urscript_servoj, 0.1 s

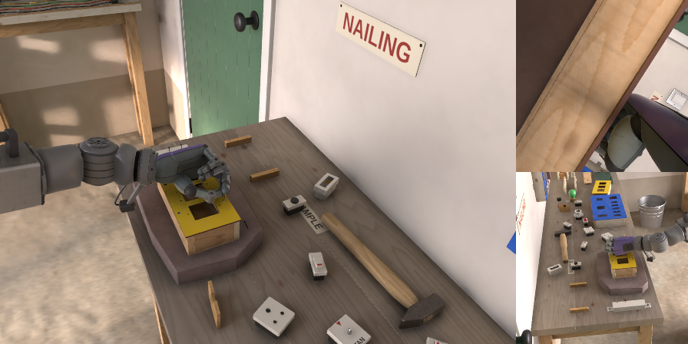R joints -16 76 73 -92 -36 16, 763 37 108, 51 -84 -20, 85 52 -3, 0, tips 18 42 102, 20 52 102, 5 43 112, -8 30 70, -18 28 65. Torso joints 621. Base. Camera 545 -482 601, 37 70 -62, 89 -44 3
servoj([-0.2711, 1.3267, 0.073, -1.6067, -0.6279, 0.2722])
rq_move(255)
set_thumb([0.018, 0.042, 0.102])
set_index([0.020, 0.052, 0.102])
set_middle([0.005, 0.043, 0.112])
set_ring([-0.008, 0.030, 0.070])
set_little([-0.018, 0.028, 0.065])
set_torso([0.621])
set_base([0.000, 0.000, 0.0000])

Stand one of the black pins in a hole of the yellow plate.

servoj([-0.2707, 1.3233, 0.074, -1.6114, -0.6279, 0.2779])
set_thumb([0.018, 0.044, 0.102])
set_index([0.020, 0.049, 0.100])
set_middle([0.005, 0.044, 0.113])
set_ring([-0.008, 0.029, 0.069])
set_little([-0.016, 0.029, 0.066])
set_base([0.000, 0.000, -0.0003])
